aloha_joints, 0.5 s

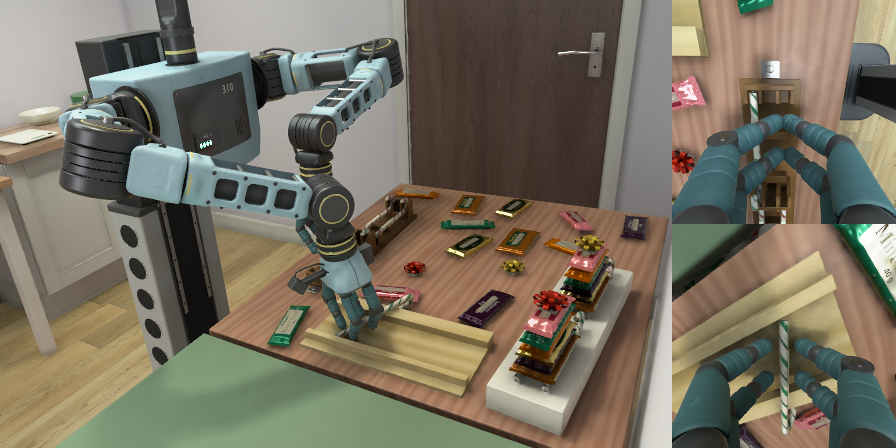R joints 99 40 -117 94 -84 60 80, 516 -166 25, 9 11 -99, -88 48 -2, 20, tips 18 -19 131, 19 18 131, -19 18 131, -19 -18 131. L joints 97 17 -104 111 -89 75 -87, 357 -15 65, 1 -3 -100, -100 0 -1, 0, tips 19 5 130, 19 -8 131, -19 -7 130, -19 7 130. Torso joints 643. Base. Camera 924 -811 544, -51 76 -41, 85 52 -8
[1.687, 0.298, -1.812, 1.935, -1.551, 1.304, -1.520, 0.00, 0.019, 0.005, 0.130, 0.019, -0.008, 0.131, -0.019, -0.007, 0.130, -0.019, 0.007, 0.130, 1.725, 0.702, -2.038, 1.643, -1.473, 1.054, 1.396, 0.18, 0.018, -0.019, 0.131, 0.019, 0.018, 0.131, -0.019, 0.018, 0.131, -0.019, -0.018, 0.131, 0.643, 0.000, 0.000, 0.000]

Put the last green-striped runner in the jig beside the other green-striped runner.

[1.686, 0.297, -1.812, 1.934, -1.550, 1.304, -1.520, 0.35, 0.019, 0.028, 0.131, 0.019, -0.028, 0.131, -0.019, -0.027, 0.131, -0.019, 0.027, 0.131, 1.724, 0.702, -2.038, 1.643, -1.472, 1.054, 1.396, 0.02, 0.018, -0.007, 0.131, 0.019, 0.009, 0.131, -0.019, 0.009, 0.131, -0.019, -0.010, 0.131, 0.643, 0.000, 0.000, 0.000]
